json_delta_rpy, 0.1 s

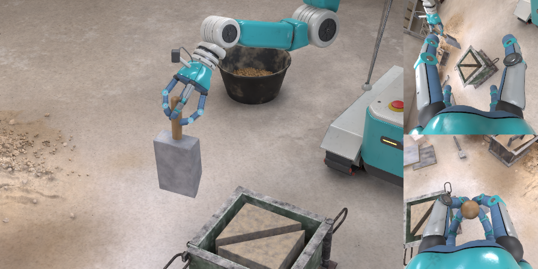R 658 -368 354, 76 -4 -64, -53 -61 -59, 21, tips 0 -12 120, 12 0 120, 0 22 122, -22 0 122. L 474 112 412, 6 -88 -47, -100 -1 -9, 126, tips 0 73 123, 73 0 123, 0 -73 123, -73 0 123. Camera 1572 462 1168, -63 -52 -58, -62 79 -3

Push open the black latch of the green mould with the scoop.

{"right": {"position": {"x": 10.5, "y": 11.2, "z": -0.1}, "rotation": {"roll": -0.2, "pitch": 0.4, "yaw": -0.8}, "grip": 0.04}}
